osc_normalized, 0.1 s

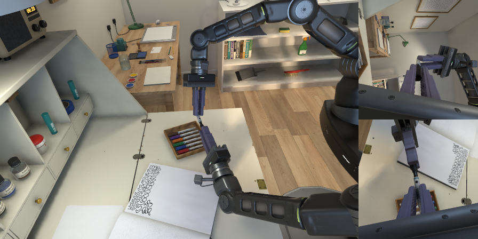R 651 -124 219, 8 47 -88, 91 33 26, 11. L 634 -49 187, 26 -93 26, -33 17 93, 12. Camera 662 603 758, 7 -79 -61, -100 -2 -8

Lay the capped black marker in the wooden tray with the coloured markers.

[0.000, 0.000, 0.000, 0.000, 0.000, 0.000, 1.00, 0.011, -0.022, -0.002, 0.000, 0.000, 0.000, 1.00]
